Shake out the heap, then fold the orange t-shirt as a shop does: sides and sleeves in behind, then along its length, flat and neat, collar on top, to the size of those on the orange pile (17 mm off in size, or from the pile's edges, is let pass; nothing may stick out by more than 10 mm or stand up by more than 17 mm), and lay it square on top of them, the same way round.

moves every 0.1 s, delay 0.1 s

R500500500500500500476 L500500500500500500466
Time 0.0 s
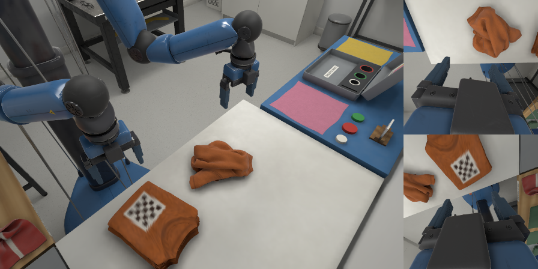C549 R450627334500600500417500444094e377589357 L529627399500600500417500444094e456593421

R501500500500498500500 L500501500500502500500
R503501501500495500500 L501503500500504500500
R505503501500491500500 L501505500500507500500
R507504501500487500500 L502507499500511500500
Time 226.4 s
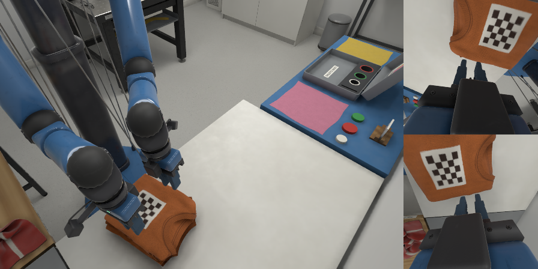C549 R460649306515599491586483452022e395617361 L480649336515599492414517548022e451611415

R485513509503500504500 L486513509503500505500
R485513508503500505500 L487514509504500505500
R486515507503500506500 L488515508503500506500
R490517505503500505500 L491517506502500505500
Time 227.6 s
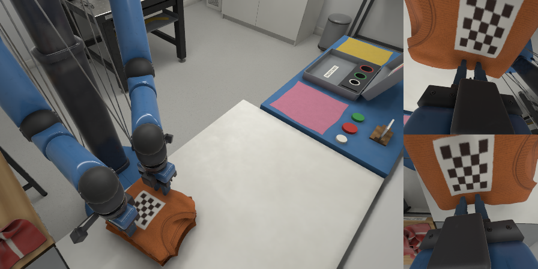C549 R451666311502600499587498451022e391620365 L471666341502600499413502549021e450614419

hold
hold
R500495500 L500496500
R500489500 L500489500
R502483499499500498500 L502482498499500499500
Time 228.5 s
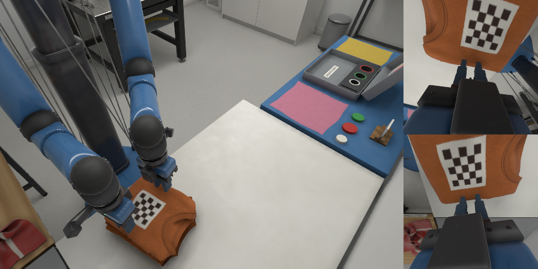C549 R452658311505600497587494452022e391620364 L472659340504600498413504549022e451613417

R507491495498500496500 L522494486499500499500
R507491495498500496500 L522497486
R507491496498500497500 L522499486
R506491496498500497500 L522500486
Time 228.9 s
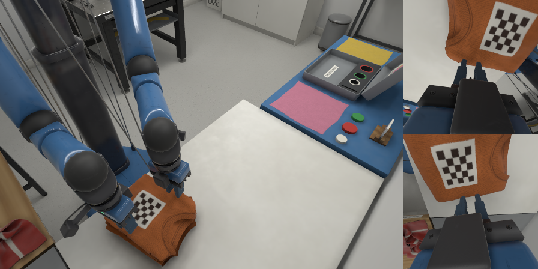C549 R455653308512599494587486452022e391620363 L483655333505600497413506549022e456607411

R506492495498500497500 L521502486500500500500
R507491494498500497500 L520506487
R508490493498500497500 L519509490501500501500
R508490494498500497500 L512516495
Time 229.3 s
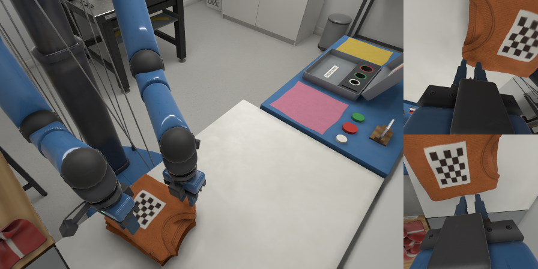C549 R457650307516598491586482452022e392619362 L492656328505600497413506549022e462598403

R506492495499500497500 L505521499500500501500
R504494497499500498500 L501518501
R502497499499500499500 L500510501
L500505501
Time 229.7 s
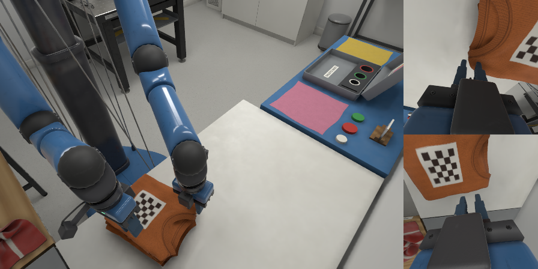C549 R461646304520597489585477453022e394618361 L496665326503600498413504549022e465593400

hold
hold
L500496500
L499491501
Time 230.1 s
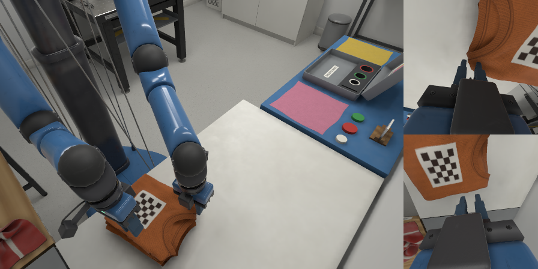C549 R461646304521597488585476453022e394618361 L496666326503600498413504549022e465593400

L499486501499500499500
R499499500 L500482500498500499500
L500479500
L500480501499500499500
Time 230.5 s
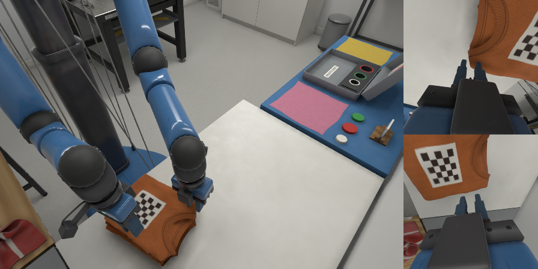C549 R461646304521597488585476453022e394618361 L496661326504600497413505549022e464596402

L500486501
L499492501
L500496500500500500500
hold
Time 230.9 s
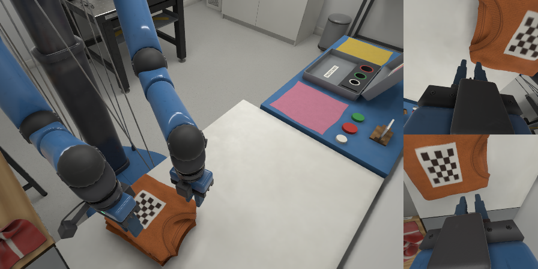C549 R461646304521597488585476453022e394618361 L496654326505600495413507549022e463597403

hold
hold
R498496497500500498540 L499494505498500499540
R495492494500499497540 L497487512495500497540
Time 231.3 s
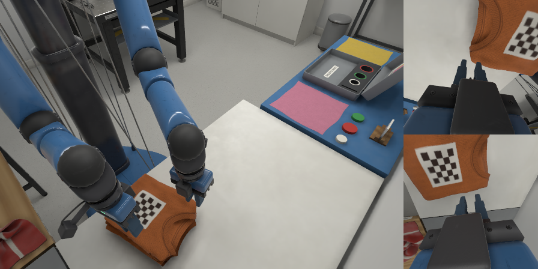C549 R461646303521597488585476453022e394618361 L496653326505600495413507549022e463597403

R490489491501499496540 L495481519493501495540
R487486489501499494540 L494477524492501494540
R486485488501499494540 L492477528492501494540
R486486488501499494540 L490478529492501494540
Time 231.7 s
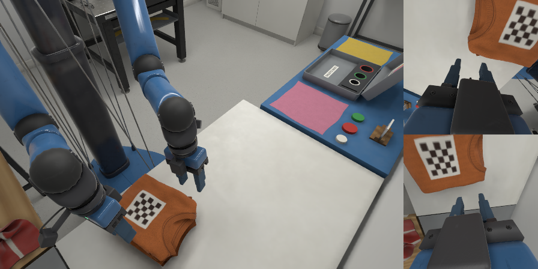C549 R456641299529595490583470454044e391618359 L494644335513598484414519548053e459609414

R486487487501499494540 L489480530492501494534
R486488487501499494532 L488483531492501494500
R486489488500499494500 L487485531493501494500
R486490489500499495500 L486486530494501494500
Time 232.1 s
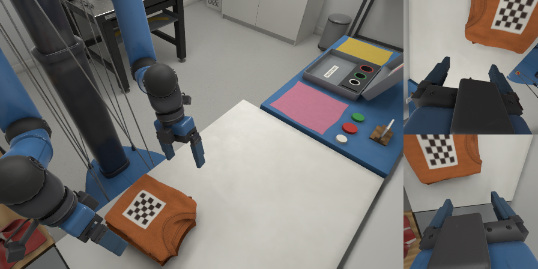C549 R450635293537592491581463455094e387618356 L489636349521593471418533546094e452619429

R489492492501499497500 L489489522495501495500
R493495494501499498500 L493494514
L497498506499500499500
R500500499
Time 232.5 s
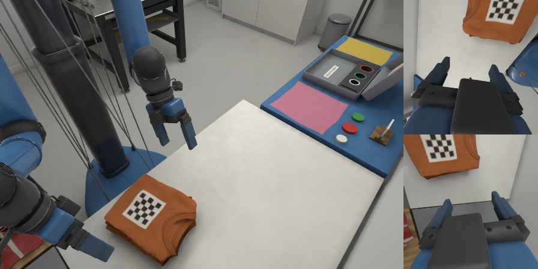C549 R446632290542590493580459456094e385618354 L485632357526590465420541545094e448624439

hold
L500500501
hold
hold
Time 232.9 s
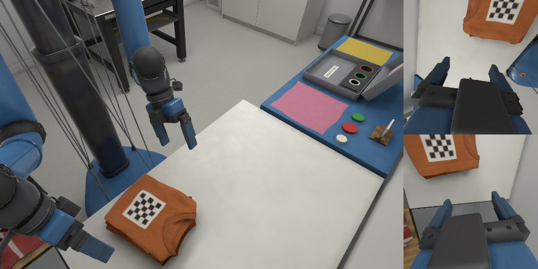C549 R446632290542591493580460456094e385618353 L485632357527590465420541545094e447624440

hold
hold
hold
hold
hold
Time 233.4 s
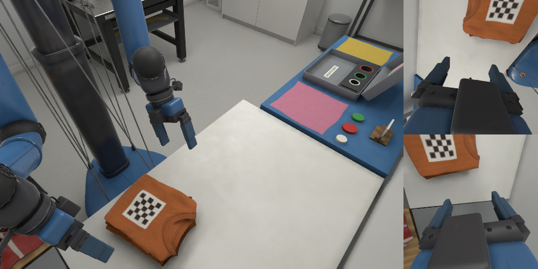C549 R446632290542591493580460456094e385618353 L485632357527590465420541545094e447624440

hold
hold
hold
hold
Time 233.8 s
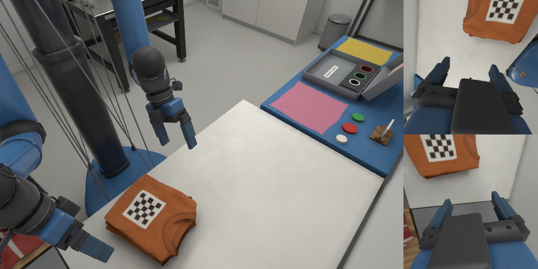C549 R446632290542591493580460456094e385618353 L485632357527590465420541545094e447624440

hold
hold
hold
hold
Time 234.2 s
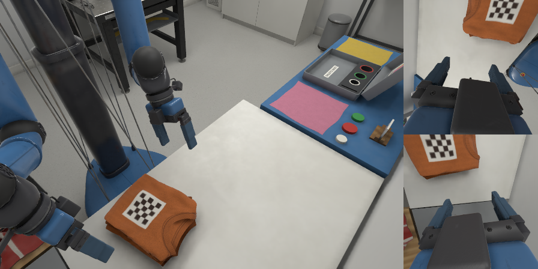C549 R446632290542591493580460456094e385618353 L485632357527590465420541545094e447624440

done
